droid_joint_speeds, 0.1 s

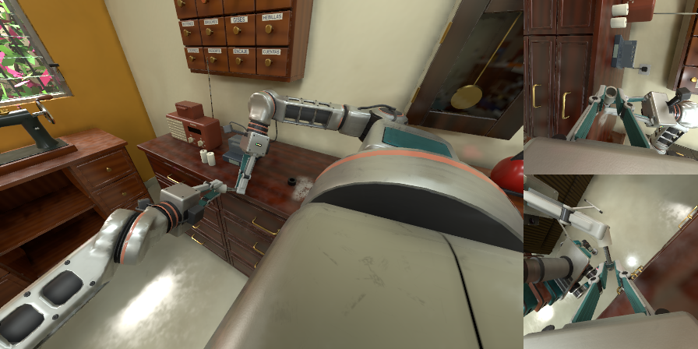R joints -22 89 40 116 -91 98 126, 436 -405 88, 3 50 -87, 76 -57 -31, 18. L joints 77 -4 -80 94 -150 44 -83, 482 -340 106, 21 -91 -36, -7 -38 92, 23. Torso joints 202. Camera 145 -74 461, 43 -68 -59, -84 -54 0

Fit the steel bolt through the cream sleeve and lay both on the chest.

[0.00, 0.00, 0.00, 0.00, 0.00, 0.00, 0.00, 1.00, -0.06, -0.08, -0.03, -0.03, -0.13, 0.03, 0.06, 1.00, 0.000]
